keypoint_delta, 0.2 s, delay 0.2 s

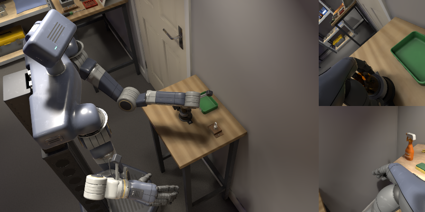R -89 946 440, 50 68 54, 81 -15 -56, 96, tips 15 -12 123, 21 106 124, 4 106 125, -13 107 122, -28 104 102. L 12 1149 920, 0 100 0, 41 0 -91, 54, tips 15 -12 125, 22 -81 126, 4 -80 126, -12 -72 122, -28 -75 109. Base. Camera 1197, -8 76 64, 99 10 0

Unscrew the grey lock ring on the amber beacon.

R500500500 L501501501461499477536500521t499508500i500493500m500492500r500485500l500485500 B500500500
